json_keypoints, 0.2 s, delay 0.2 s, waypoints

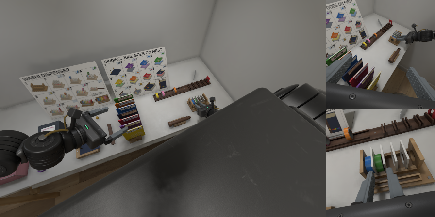R 379 -473 853, 80 -13 -59, -16 -99 0, 24. L 378 26 1159, 29 -80 -53, -95 -30 -6, 110. Base. Camera 108 -34 1606, 43 -25 -87, -50 -87 0
{"right": {"points": [283.4, -457.7, 923.4, 382.7, -451.2, 852.7, 375.5, -495.1, 852.6]}, "left": {"points": [344.0, 122.0, 1222.0, 316.4, 6.6, 1154.6, 440.2, 45.4, 1162.9]}, "base": [0.0, 0.0, 0.000]}

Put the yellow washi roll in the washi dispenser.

{"right": {"points": [307.6, -419.2, 966.6, 408.1, -405.9, 896.0, 398.6, -463.5, 895.8]}, "left": {"points": [343.7, 122.1, 1222.1, 316.2, 6.7, 1154.7, 440.0, 45.5, 1163.1]}}
